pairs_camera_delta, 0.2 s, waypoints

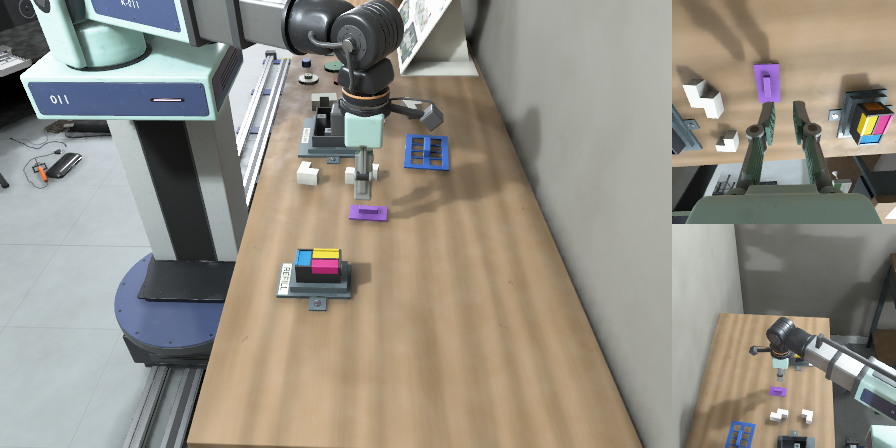R 42 -61 766, 1 76 65, -10 64 -76, 21. Camera 531, -2 -76 -65

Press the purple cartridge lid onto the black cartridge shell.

position x=+10 y=+3 z=+32 rotation rx=+0.4 ry=+0.5 rz=+0.3
